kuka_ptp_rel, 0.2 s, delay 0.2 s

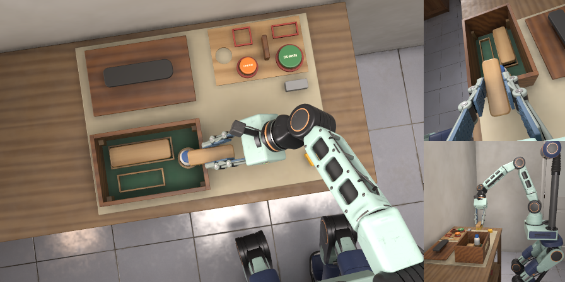R joints 13 17 19 114 45 55 71, 452 207 177, 0 65 -76, 100 -6 -6, 33. Torso joints 240. Base. Camera 389 236 1406, 7 -3 -100, -22 -98 1

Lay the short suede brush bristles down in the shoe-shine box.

PTP_REL {A1 -4.92, A2 2.03, A3 1.61, A4 -2.00, A5 0.04, A6 -3.72, A7 4.88}
GRIP(0.0)
